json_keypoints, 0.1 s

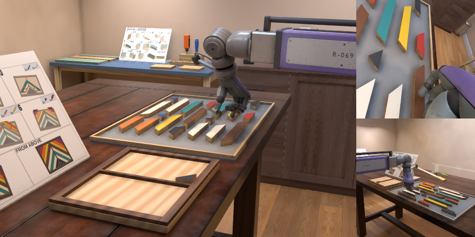R 557 -140 57, 13 22 -97, -47 -84 -26, 23, tips 16 19 106, 16 77 105, 7 36 86, -8 31 78, -18 32 70. Base. Camera 283 1054 392, 32 -91 -27, -94 -33 1
{"arm": {"points": [541.1, -166.4, 173.1, 566.8, -121.6, 62.7, 546.5, -157.4, 51.7], "thumb": [16.0, 18.9, 105.8], "index": [16.3, 76.7, 105.4], "middle": [6.7, 36.2, 86.1], "ring": [-8.5, 31.4, 78.3], "little": [-18.1, 31.9, 70.4]}, "base": [0.0, 0.0, 0.000]}

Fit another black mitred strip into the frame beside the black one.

{"arm": {"points": [537.1, -229.2, 172.9, 570.4, -192.5, 61.6, 542.9, -223.5, 51.3], "thumb": [16.2, 18.4, 105.8], "index": [16.5, 76.7, 105.4], "middle": [6.7, 36.4, 86.3], "ring": [-8.6, 31.3, 77.5], "little": [-17.9, 32.0, 70.8]}, "base": [-0.1, 0.0, 0.000]}
